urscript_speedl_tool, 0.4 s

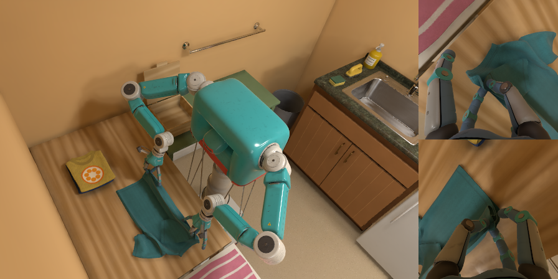R -117 1295 863, -29 93 -22, 76 37 53, 3, tips 0 -7 122, 32 0 123, 0 10 122, -97 0 107. L 115 1298 560, -28 93 -21, -75 -36 -56, 1, tips 0 5 124, 75 0 122, 0 -10 123, -75 0 122. Base. Camera 1374, 11 76 65, 99 -14 0

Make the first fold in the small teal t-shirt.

speedl(in_tool([0.002, 0.097, 0.027, -0.01, 0.00, 0.00]), a=5) # right
rq_move(255) # right
set_thumb([0.000, 0.000, 0.000]) # right
set_index([0.000, 0.000, 0.000]) # right
set_middle([0.000, 0.000, 0.000]) # right
set_ring([0.000, 0.000, 0.000]) # right
speedl(in_tool([0.000, -0.097, 0.028, 0.02, 0.00, 0.00]), a=5) # left
rq_move(255) # left
set_thumb([0.000, 0.000, 0.000]) # left
set_index([0.000, 0.000, 0.000]) # left
set_middle([0.000, 0.000, 0.000]) # left
set_ring([0.000, 0.000, 0.000]) # left
set_base([0.000, 0.000, 0.000])
